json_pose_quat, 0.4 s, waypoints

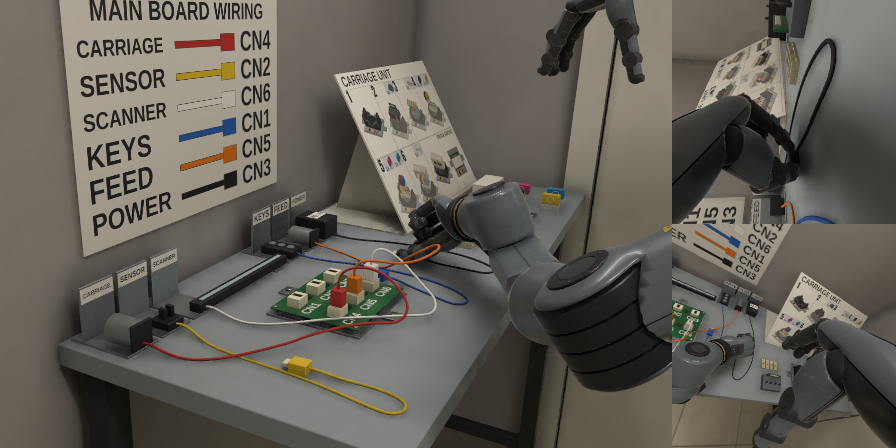R 505 12 310, 0 0 -100, 100 0 0, 96, tips 17 -13 122, 29 106 124, 6 107 125, -18 107 121. L 721 90 19, 72 27 -64, -52 82 -23, 4, tips 17 -32 124, 25 -61 125, 6 -43 75, -13 -40 67. Base. Camera 49 827 378, 72 -62 -31, -65 -76 3
{"right": {"position": [0.505, 0.012, 0.310], "rotation": [0.001, -0.708, -0.707, 0.000], "gripper": 0.096, "thumb": [0.017, -0.013, 0.122], "index": [0.029, 0.106, 0.124], "middle": [0.006, 0.107, 0.125], "ring": [-0.018, 0.107, 0.121]}, "left": {"position": [0.721, 0.090, 0.019], "rotation": [0.423, -0.296, 0.856, 0.012], "gripper": 0.004, "thumb": [0.017, -0.032, 0.124], "index": [0.025, -0.061, 0.125], "middle": [0.006, -0.043, 0.075], "ring": [-0.013, -0.040, 0.067]}, "base": [0.000, 0.000, 0.000]}

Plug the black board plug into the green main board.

{"left": {"position": [0.721, 0.096, 0.061], "rotation": [0.386, -0.357, 0.850, -0.007], "gripper": 0.000, "thumb": [0.020, -0.058, 0.114], "index": [0.023, -0.039, 0.115], "middle": [0.006, -0.044, 0.070], "ring": [-0.013, -0.040, 0.062]}}
